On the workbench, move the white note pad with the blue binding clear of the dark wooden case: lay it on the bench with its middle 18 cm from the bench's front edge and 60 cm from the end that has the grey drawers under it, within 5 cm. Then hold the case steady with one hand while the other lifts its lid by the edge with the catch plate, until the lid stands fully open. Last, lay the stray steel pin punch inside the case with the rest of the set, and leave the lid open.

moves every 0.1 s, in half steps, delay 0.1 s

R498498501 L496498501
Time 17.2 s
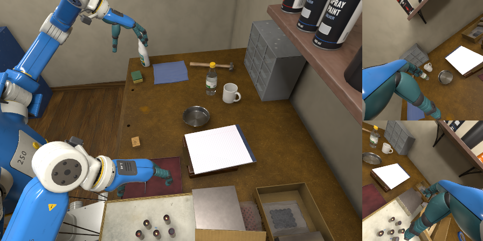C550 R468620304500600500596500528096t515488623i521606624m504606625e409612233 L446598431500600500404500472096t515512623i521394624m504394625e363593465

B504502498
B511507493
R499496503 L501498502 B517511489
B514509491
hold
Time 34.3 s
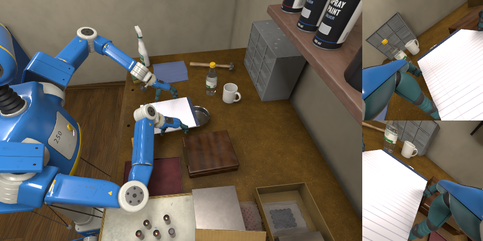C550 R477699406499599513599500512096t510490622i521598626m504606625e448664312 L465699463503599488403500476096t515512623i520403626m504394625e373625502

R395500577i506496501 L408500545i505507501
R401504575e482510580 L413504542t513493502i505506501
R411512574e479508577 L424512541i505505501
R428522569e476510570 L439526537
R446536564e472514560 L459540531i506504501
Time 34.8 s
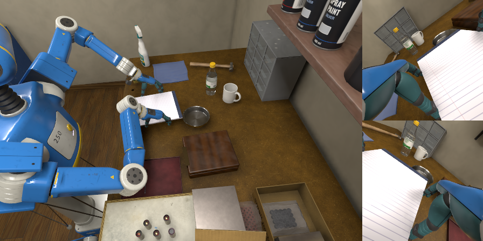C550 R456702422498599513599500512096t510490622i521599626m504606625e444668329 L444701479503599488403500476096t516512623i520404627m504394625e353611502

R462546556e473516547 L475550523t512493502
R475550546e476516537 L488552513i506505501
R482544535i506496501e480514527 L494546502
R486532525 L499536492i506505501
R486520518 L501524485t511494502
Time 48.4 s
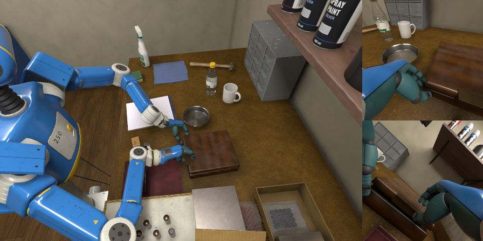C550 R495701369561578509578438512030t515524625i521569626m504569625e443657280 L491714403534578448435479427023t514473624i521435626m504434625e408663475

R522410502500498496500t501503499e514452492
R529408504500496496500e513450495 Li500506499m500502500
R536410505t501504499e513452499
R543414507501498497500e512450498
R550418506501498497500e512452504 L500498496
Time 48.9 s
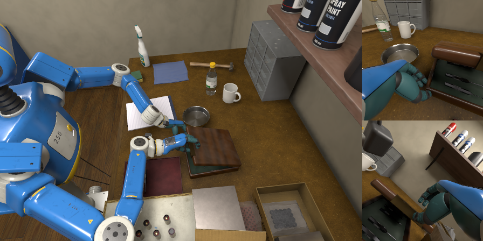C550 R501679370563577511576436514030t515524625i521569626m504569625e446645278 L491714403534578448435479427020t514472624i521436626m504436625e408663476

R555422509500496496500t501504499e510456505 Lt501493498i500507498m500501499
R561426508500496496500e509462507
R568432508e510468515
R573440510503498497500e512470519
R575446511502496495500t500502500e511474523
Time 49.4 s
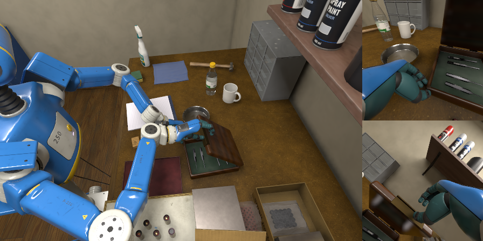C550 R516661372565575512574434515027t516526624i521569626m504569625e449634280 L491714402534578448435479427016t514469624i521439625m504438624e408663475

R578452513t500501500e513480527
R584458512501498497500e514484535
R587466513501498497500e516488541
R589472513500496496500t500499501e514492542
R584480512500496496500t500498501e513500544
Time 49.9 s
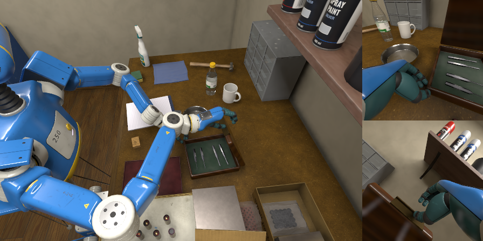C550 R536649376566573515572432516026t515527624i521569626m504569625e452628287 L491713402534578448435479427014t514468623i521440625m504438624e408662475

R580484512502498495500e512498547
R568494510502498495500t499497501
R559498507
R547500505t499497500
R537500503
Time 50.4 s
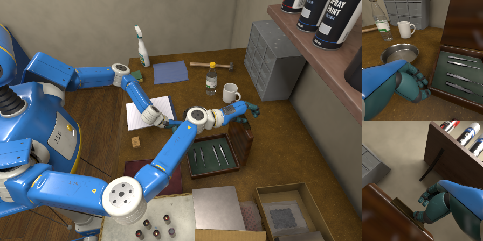C550 R555646379568571517569430518027t515527625i521569626m504569625e455628298 L491714402534578448435479427013t514468623i521441625m504438624e408663475

R524496501501498497500t499496500
R513492499
R490484495t500498500
R465480492t500501500
R441482487e494486457
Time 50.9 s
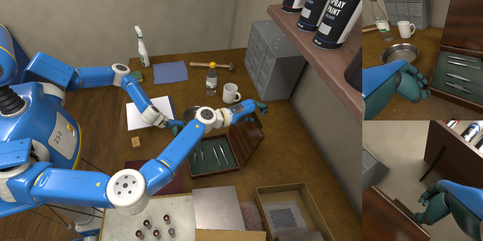C550 R561645379569571517568429518030t514523625i521569626m504569625e456628302 L491714402534578448435479427013t514468623i521441625m504438624e408663475

R428488485
R437492486
R453496490
R476498494
hold
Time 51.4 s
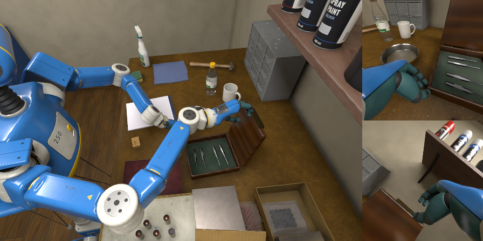C550 R548643377569570518568429518029t515524625i521569626m504569625e454627291 L491714402534578448435479427013t514468623i521441625m504438624e408663475

R497498499
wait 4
R499498496
hold
hold
hold
Rt500499500i500502500
Rt500492501i499511502m500491494
Rt500479502i497522502m501478477
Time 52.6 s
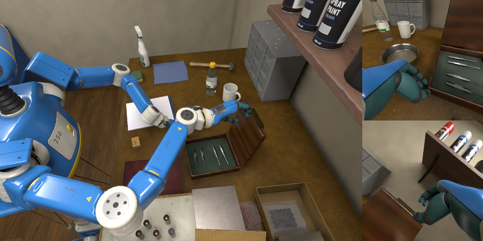C550 R546643377569570517568429518030t515524625i521570626m504568625e454627291 L491714402534578448435479427013t514468623i521441625m504438624e408663475

Rt500469500i495530499m501477462
Rt501474498i495526496m502486461
Rt501481496i497516496m502497474
Rm500498489
Rm500499494
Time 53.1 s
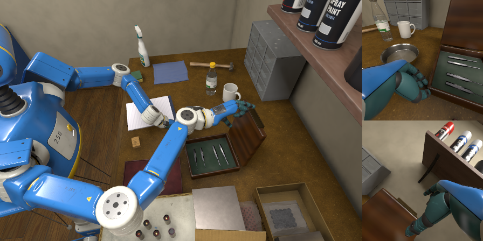C550 R546643377569571517568429518068t515491624i516604624m506545579e454627291 L491714402534578448435479427013t514468623i521441625m504438624e408663475

Rm500499496
hold
hold
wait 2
R490502495499500503500t500515502i500486502 L499496498t501498500i500502500
R477508492498502507500t500517500i500483499 L499494498t500499500i500501500
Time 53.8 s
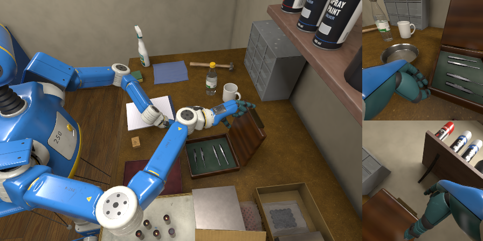C550 R546643377569571517568429518071t515488623i516605624m506544575e454627291 L491714402534578448435479427013t514468623i521441625m504438624e408663475

R458520486498502511500t500516497i500485497 L498490501t500502500i500498500m500498500
R439530481498504516500t500512490i500488487 L494484502t500504500i500496500m500496500
R420540476495504521500t500512484i500488484e488496464 L490474508t501509500i500488500m500491500
R408546474495506526500t500511486i500489487e488492464 L485462517t501521501i500479501m500481501
R401554472496506527500t501512491i501490494e487496466 L480444527t501523501i500475501m500482502
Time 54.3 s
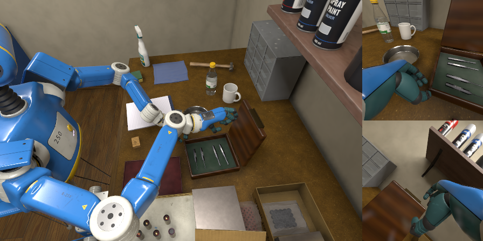C550 R532651373559579514577439518033t516513613i516578611m506544575e452626285 L490710403534578448435479427026t514474624i521434625m504432624e408661477

R399556473495506530500t501511496i501491498e488500468 L474434532i500480500m500482501
R399556473495506530500t501506499i501494500e488502470 L473426536t500510500
R397556472495506530500t500502500i501496500e488502475 L472424539t500504500e480448536
R397556472495506530500i500498500e489506477 L476428533e479450534
R398556471495506530500e490508480 L479440528e482460524
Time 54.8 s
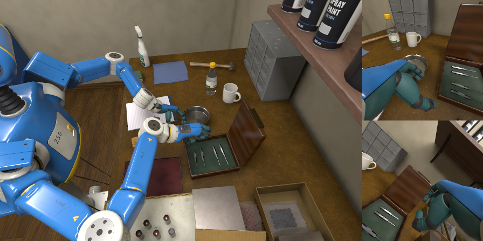C550 R506665366539592509590460515017t517523607i517568608m506544575e448626276 L484694412534578448435479427070t515496625i521411625m504411625e403651486

R400558470494506528500t501503500e491512482 L484458519e485474517
R401562472493506526500t500502499i500497499m500500499e492516486 L490472513e491482510
R404564473494506524500t500503500i500500499e490520487 L496484506e498488505
R408566474496506523500t500502499i501497499e491526488
R411568475497504520500t500501500i500501500e490530485
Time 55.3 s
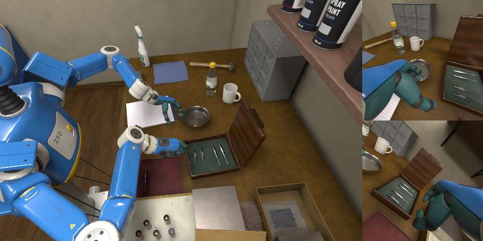C550 R481681360519598503597481511014t517526606i517567607m506544574e445629271 L482686416534578448435479427070t515496625i521411625m504411625e399644490

R413570476497504519500m500500501e491534488 L497498499
R415568475497502514500
R416566477497502514500
R426558480496502512500
R438550484498502511500
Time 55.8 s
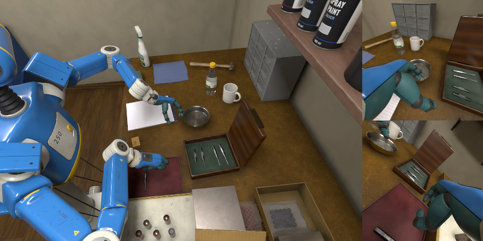C550 R460699354505600501599495509014t517526606i517567607m506544575e442638268 L482686416534578448435479427070t515496625i521411625m504411625e399644490

R456534487499502509500
R471522492
R483510496
hold
hold
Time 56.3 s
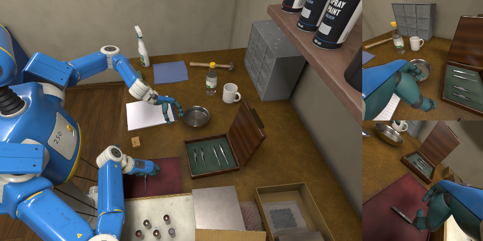C550 R452706352500600500600500508014t517526606i517567607m506544575e440645267 L482686416534578448435479427070t515496625i521411625m504411625e399644490

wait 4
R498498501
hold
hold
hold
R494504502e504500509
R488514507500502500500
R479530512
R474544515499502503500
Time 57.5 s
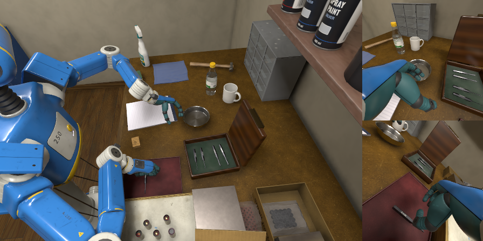C550 R451707353500600500600500508014t517526606i517567607m506544575e440646269 L482686416534578448435479427070t515496625i521411625m504411625e399644490

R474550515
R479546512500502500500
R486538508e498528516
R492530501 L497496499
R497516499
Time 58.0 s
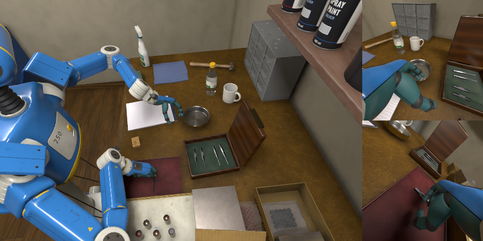C550 R446718356499600500600501506014t517526606i517567607m506544575e440656274 L482686416534578448435479427070t515496625i521411625m504411625e399644490

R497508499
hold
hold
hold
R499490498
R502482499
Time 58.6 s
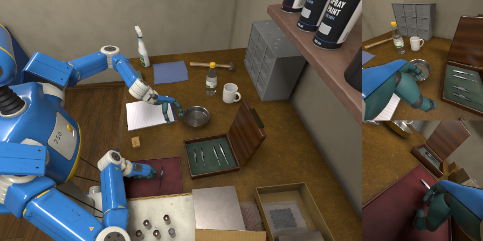C550 R446721356499600500600501506014t517526606i517567607m506544575e440657274 L482686416534578448435479427070t515496625i521411625m504411625e399644490

R511470500500502500500
R522464500500504500500
R543462500500506500500
R561468502500510500500e513466501
R572474502499512498500
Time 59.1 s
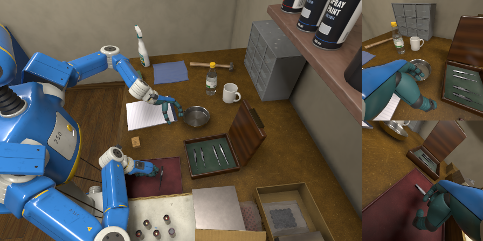C550 R450715356499600500600501504014t517526606i517567607m506544575e441653273 L482686416534578448435479427070t515496625i521411625m504411625e399644490

R569482501499510498500
R554488500500508500500
R536490499
R517494500
hold
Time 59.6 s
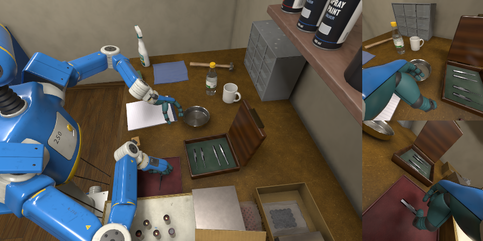C550 R465711356499600500600501496014t517526606i517567607m506544575e443648274 L482686416534578448435479427070t515496625i521411625m504411625e399644490

hold
R497496499
hold
hold
R497498499
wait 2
R495506504
R490516508
R487530511
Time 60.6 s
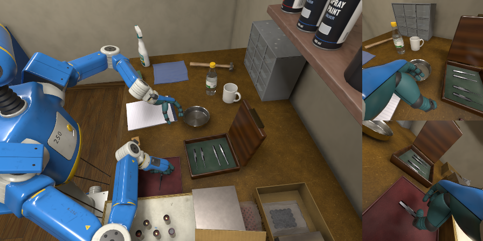C550 R466711356500600500600500496014t517526606i517567607m506544575e443648274 L482686416534578448435479427070t515496625i521411625m504411625e399644490

R489538511501500497500e500524517
R490538508
R495530504
R498518501
R498508501
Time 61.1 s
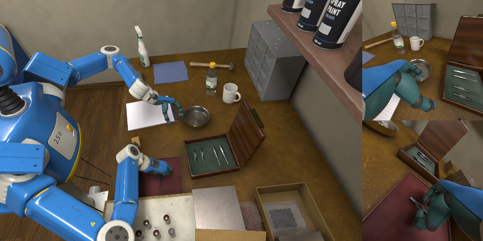C550 R464720359500600500600500496014t517526606i517567607m506544575e443654277 L482686416534578448435479427070t515496625i521411625m504411625e399644490

R497502499
hold
hold
Rt500505500i500496500
hold
R499500498i500496501
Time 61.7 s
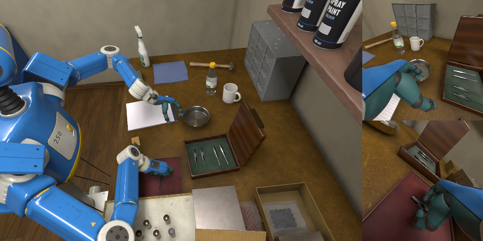C550 R464721359501600500600499496013t517527606i517567607m506544575e443654278 L482686416534578448435479427070t515496625i521411625m504411625e399644490

Ri501496501
Ri501496500
Rt500497500i500495500
Rt500496500i500495500
hold
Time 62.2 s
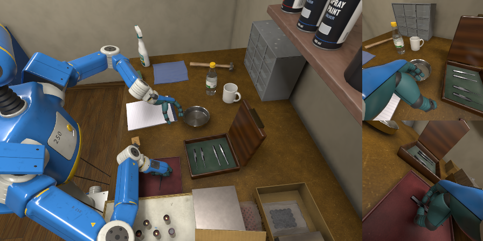C550 R464721359501600500600499496005t517531606i518560607m506544575e443654277 L482686416534578448435479427070t515496625i521411625m504411625e399644490

Ri500496500
Ri500496500
Ri500496500
Ri500496500
Ri500500501
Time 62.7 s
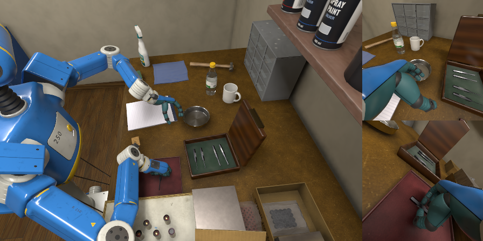C550 R464721359501600500600499496006t517528606i519555607m506544575e443654277 L482686416534578448435479427070t515496625i521411625m504411625e399644490

Rt500503499i500499499m500500499
Rt501505499i501498499m500500497
hold
Ri501497499m500500497
Ri500497499m500500497
Rm500500497
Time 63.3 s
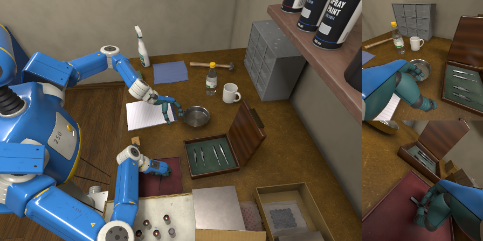C550 R464721359501600500600499496002t518532606i520554607m506544572e443654277 L481686416534578448435479427070t515496625i521411625m504411625e399644490

Rt500501499m500500497
hold
R499498498m500500497
R499496498
R500492500
R501480502
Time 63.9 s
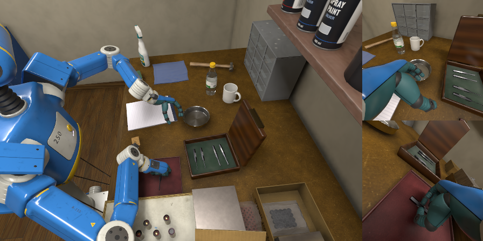C550 R464721359500600500600500496002t518532606i519554607m507544567e443654277 L482686416534578448435479427070t515496625i521411625m504411625e399644490

R503468503t500502499i501496498
R508456503t500503499i501495498m500501499
R510452505m500501498
R510458505
R506470504m500500498
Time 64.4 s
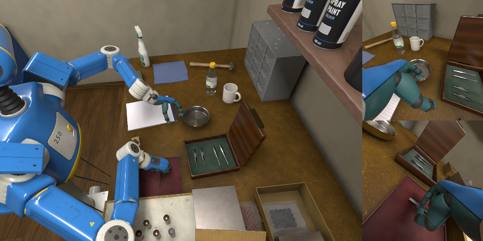C550 R466714359501600500600499496001t518533607i519553608m507544565e444651277 L482686416534578448435479427070t515496625i521411625m504411625e399644490

R503482501
hold
hold
hold
R510492505
R523484510500498500500e510482509
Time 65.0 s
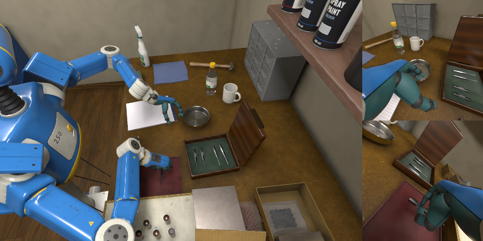C550 R467710360500600500600500496001t518533607i519554608m507544563e445649278 L482686416534578448435479427070t515496625i521411625m504411625e399644490

R547472522500496500500
R566464532500494500500
R582464539500492500500
R591470542500490500500
R599482545500488500500e521486548
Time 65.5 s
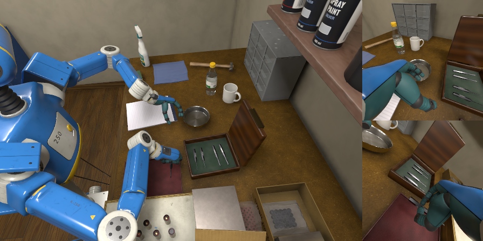C550 R480704366500600500600500500001t518533607i519553608m507544563e448644282 L482686416534578448435479427070t515496625i521411625m504411625e399644490

R602492548500486500500e520488552
R604500547502486499500e519494559
R600504547502488499500e516500563
R592516543501490497500e513508566
R581530537501492497500
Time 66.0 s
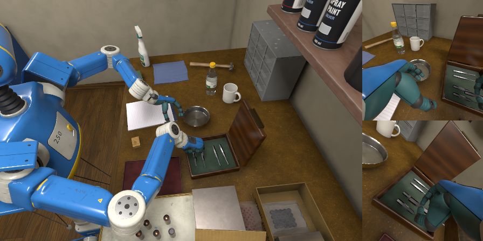C550 R506703377499600500599501511001t518533607i519554608m507544563e453642296 L482686416534578448435479427070t515496625i521411625m504411625e399644490

R565546528
R548554520
R526554511499498498500
R513544506
R503528501
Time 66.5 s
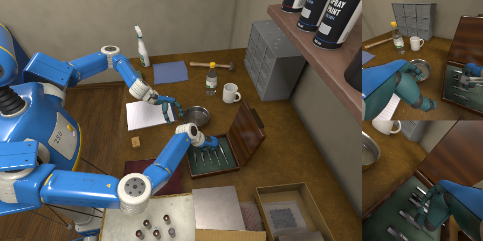C550 R521714384499600499599501514001t518533607i519554608m507544563e454648309 L482686416534578448435479427070t515496625i521411625m504411625e399644490

R499514498
hold
hold
Rt499501499
Ri500498499
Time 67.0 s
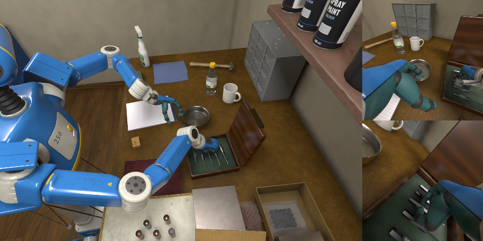C550 R522718385500600499599500515001t518533607i519553608m507544563e454650311 L481686416534578448435479427070t515496625i521411625m504411625e399644490

Rt500499500i500501500
Rt500497500i500504500
Rt500495501i500506500
Rt500495501
Rt500499500
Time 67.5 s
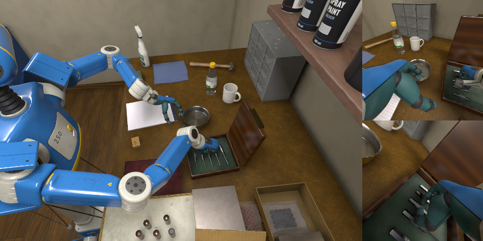C550 R522718385500600499599500515004t518531607i519555608m507544563e454650311 L481686416534578448435479427070t515496625i521411625m504411625e399644490

Rt500503499
hold
R499494498i499501500
R499490498
R499484498i499503500m500500501
